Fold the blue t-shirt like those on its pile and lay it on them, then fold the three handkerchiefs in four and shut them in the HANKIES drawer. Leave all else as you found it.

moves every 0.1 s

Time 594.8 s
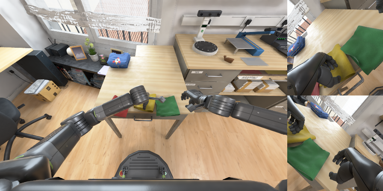C553 R562624331496599517480483597033t515523624i521571625m504571625r487572622l472574609e632565255 L501637333498599488484488402028t515475625i521431625m504432625r488431622l472429609e426607290 E500549

L499494499
L499487499e500494506
L499480500e500491509
L497477500
L496479499503500499500
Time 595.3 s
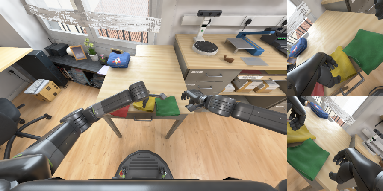C553 R562624331496599517480483597033t515523624i521571625m504571625r487572622l472574609e632565255 L501630333497599488484488402028t515475625i521431626m504432625r488431622l472429609e426604293 E500549

L494484498505501499500t500501500i500499500m500499501r500499500l501499500
L489488498507501499500
L485489499508501498500l500499500
L480491499508501498500m501499500r500499500
L475492500508502498500t501501500i500499500l500499500
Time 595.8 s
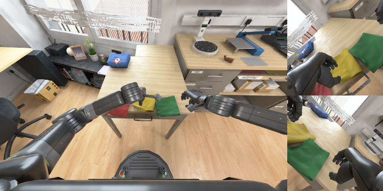C553 R562624331496599517480483597033t515523624i521571625m504571625r487572622l472574609e632565255 L495623333500600500482500402030t514476625i521430626m504431626r488430622l472428609e418603291 E500549

L470493500508502498500r500499500
L466494500508501499500m500499500l500499500
L462495500508501499500t500501500r500499500l500499500
L460496500508501498500i500499500m500499500l500499500e456490474
L464498500507501498500e460488475
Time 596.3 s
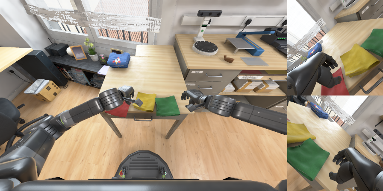C553 R562624331496599517480483597033t515523624i521571625m504571625r487572622l472574609e632565255 L477620334503599515479515403033t515477625i521429626m504429626r488429622l473427609e398601280 E500549

L471498500506501499500
L483499500
hold
hold
hold
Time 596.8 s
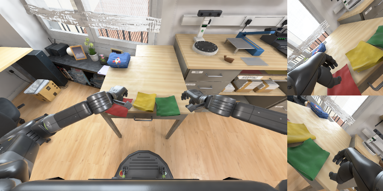C553 R562624331496599517480483597033t515523624i521571625m504571625r487572622l472574609e633565255 L470620334504598520479521405033t515477625i521429626m504429626r488429622l473427609e390598274 E500549

L499499500
hold
B498501500
B490503500
B477507499
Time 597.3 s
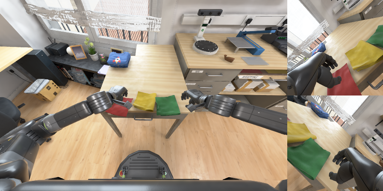C553 R562624330496599516480483597033t515523624i521571625m504571625r487572622l472574609e632565254 L469620333504598520479520404033t515477625i521429626m504429626r487429622l473427609e390598274 E500549

B464511498
B454514497
B446517497
B441519497
B438520497
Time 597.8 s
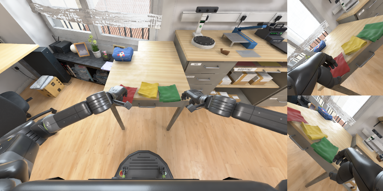C553 R562624331496599517480483597033t515523624i521571625m504571625r487572622l472574609e633565258 L470620334504598520479521404033t515477625i521429626m504429626r487429622l473427609e391598277 E500549

B439519497
B442518498
B449516498
B457513498
B467510498
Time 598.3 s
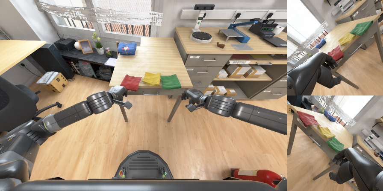C552 R562624332497598517480483596033t515523624i521571625m504571625r487572622l472574609e633565258 L470620335504598521479521405033t515477625i521429626m504429626r487429622l473427609e391598277 E500549

B480506499
hold
hold
hold
hold
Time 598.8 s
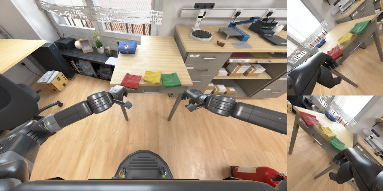C553 R562624331496599516480483597033t515523624i521571625m504571625r487572622l472574609e632565254 L470620334504598520479520404033t515477625i521429626m504429626r487429622l473427609e390598273 E500549

hold
hold
hold
hold
R499500500
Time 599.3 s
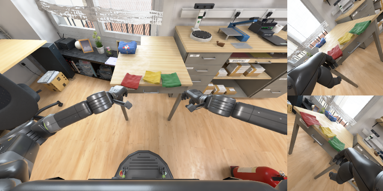C553 R562624331496599517480483597033t515523624i521571625m504571625r487572622l472574609e633565255 L470620334504598520479521404033t515477625i521429626m504429626r487429622l473427609e390598274 E500549

R493504501504500501500
R487509502508499502500t500499500i500501500m500501500r500501500l500501500
R480515504511499502500
R475518507514498503500t500498500m500502500
R472520508516498504500
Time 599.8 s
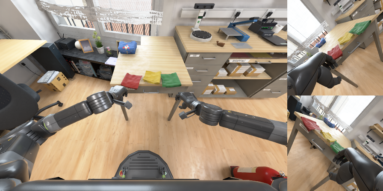C553 R553631334492594534479465591036t515522624i521572625m504572625r487573622l472575609e630573258 L470620334504598520479521404033t515477625i521429626m504429626r488429622l473427609e390598274 E500549

R473520509516498504500i500501500r501501500l500501500
R474519510516499504500
R475518511517499504500
R476518511517498503500e480535504
R476519512516498503500e478533504
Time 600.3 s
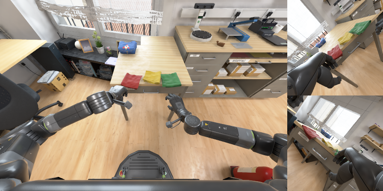C553 R539640341485579559480439577037t515521624i521573625m504573625r488573622l472575609e621591261 L470620334504598520479521404033t515477625i521429626m504429626r487429622l473427609e390598274 E500549

R476519514516499504500e474533504
R476518515515500504500e471533505
R475519517515500503500
R475519519515500503500
R475519521515500504500
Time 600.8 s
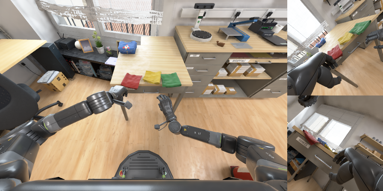C553 R526651351479559578485419557037t515521624i521573625m504573625r488573622l472575609e605609264 L470620334504598520479521404033t515477625i521429626m504429626r487429622l473427609e390598274 E500549

R476518521514500504500t501501500m500501500
R478517521514500504500t501500500i500499500m500500501
R481514522514500503500i500501500m500501500r500499500l501499500
R485511521513500503500t500505499i500498500m500499500
R489507520511500503500t499500500i500501500
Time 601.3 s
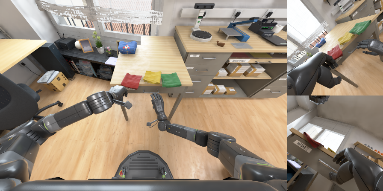C553 R516658363476537590491407535035t515523624i521572625m504573625r488573622l473575609e583618271 L470620334504598520479521404033t515477625i521429626m504429626r487429622l473427609e391598274 E500549

R492504519507500502500t500504500i500498500m500498500
R494501519t500499500r500499500l500499500
R496501518t500503500
R497501517t500499500m500499500
R497500517t500503500i500499500
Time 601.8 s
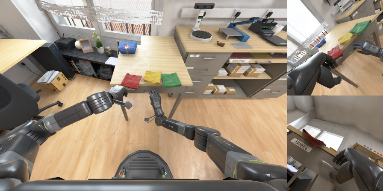C553 R513659372475532591492405531032t515524624i521571625m504571625r488572622l473574609e570618278 L470620334504598520479521404033t515477625i521429626m504429626r488429622l473427609e391598274 E500549

R497500515t500499500r499499500l500499500
R499499513
R500499509r500499500
R500499504
hold
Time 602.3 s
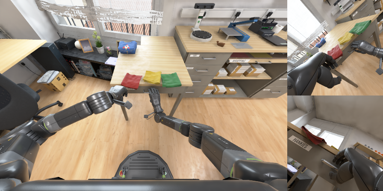C553 R512659378475533591492406532032t515524624i521570625m504571625r488571622l473573609e564617281 L470620334504598520479521404033t515477625i521429626m504429626r487429622l473427609e391598274 E500549

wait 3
R501499500
R502499500
R502499499
hold
hold
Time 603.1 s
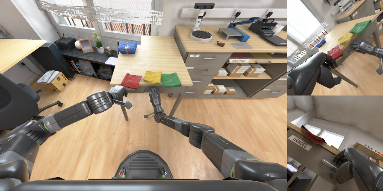C553 R512659378476533591492406532032t515524624i521570625m504571625r488571622l473573609e565617281 L470620334504598520479521404033t515477625i521429626m504429626r488429622l473427609e391598274 E500549

hold
R501499501t500504500i500496500m500496500r500495500l500496500
hold
R500498501i500496500m500495500r500495500l500495500
Rt500503500i500496500m500495500r500495500l500495500
Rt500503500i500496500r500495500l500495500
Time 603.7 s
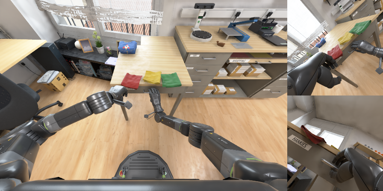C553 R512659378476533591491406532023t515528624i521566625m504566625r488565622l472567610e564617281 L470620334504598520479521404033t515477625i521429626m504429626r487429622l473427609e391598274 E500549

Rt500503500i500496500m500495500r500495500l500494500
Rt500503500i500496500m500495500r500495500l500494500
Rt500503500i500496500m500495500r500495500l500494500
Rt500504500i500496500m500495500r500495500l500494500
Rt500504500i500495500m500495500r500494500l500494500
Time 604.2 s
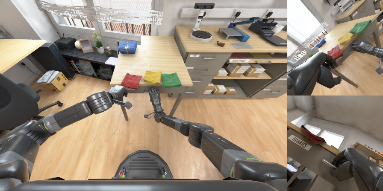C553 R512659378476533591492406532012t515532624i521559625m504558625r488557622l472558610e564617281 L470620334504598520479521404033t515477625i521429626m504429626r488429622l473427609e391598274 E500549

Rt500504500i500495500m500495500r500494500l500494500
Rt500504500i500495500m500495500
Rt500504500i500495500m500495500
Rt500501500i500497500m499500500r500498500l500499500
Rt501510497i499496498m500499499r500498500l500498500
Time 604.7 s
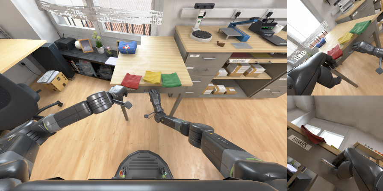C553 R512659378476533591491406532002t515535625i521554626m504551625r488551622l472553610e564617281 L470620334504598520479521404033t515477625i521429626m504429626r487429622l473427609e391598274 E500549

Rt502523491i499490495m500496497
R500499499t504533483i498484491m501492495
R500498497i499484492
R500496495t504530485i499482492m500495498r500498500l502497499
R501495492t503527487l502496499
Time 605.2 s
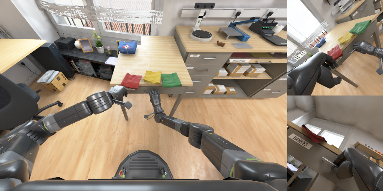C553 R513660377476533591491406532000t516542622i520552624m505547622r488549622l472551610e564617280 L470620334504598520479520404033t515477625i521429626m504429626r488429622l473427609e391598273 E500549

R500494490l501497499
R499495488i497484492l499498499
R499496487t502528485i496486493l499500500
R499496485
R500495484t503530485i499484492m501497499l501498500
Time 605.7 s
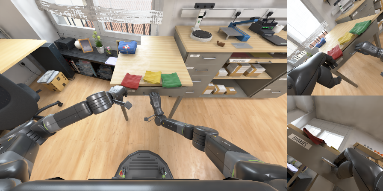C553 R513660372476533591491406532000t516541623i520550624m504545622r488547622l472549609e569618277 L470620333504598520479521404033t515477625i521429626m504429626r487429622l473427609e391598273 E500549

R500495483l502498499
R500496483i499484493
R499496481i497485493l501499499
R499496479
R500496477i500484492
